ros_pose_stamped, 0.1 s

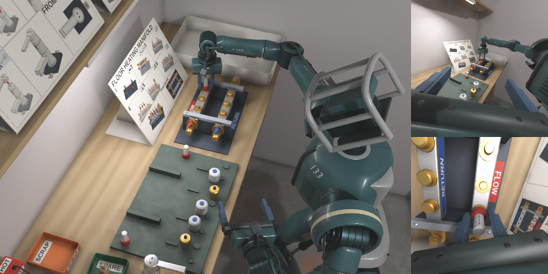R 446 -544 906, 0 0 -100, 99 14 0, 35. L 322 160 1113, 23 -97 -7, -97 -22 -12, 110. Base. Camera 431 953 2241, 0 -68 -74, -100 -5 4
right_pose: {position: {x: 0.4463, y: -0.5436, z: 0.9058}, orientation: {x: -0.657, y: -0.754, z: -0.001, w: 0.002}}
right_gripper: {position: 0.0348}
left_pose: {position: {x: 0.3216, y: 0.1602, z: 1.1131}, orientation: {x: 0.546, y: -0.486, z: 0.560, w: 0.389}}
left_gripper: {position: 0.1100}
base: {forward: 0.0000, left: 0.0000, turn_left: 0.000}

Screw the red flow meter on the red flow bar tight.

right_pose: {position: {x: 0.4462, y: -0.5437, z: 0.9062}, orientation: {x: -0.559, y: -0.829, z: -0.001, w: 0.002}}
right_gripper: {position: 0.0000}
left_pose: {position: {x: 0.3216, y: 0.1601, z: 1.1131}, orientation: {x: 0.546, y: -0.486, z: 0.560, w: 0.389}}
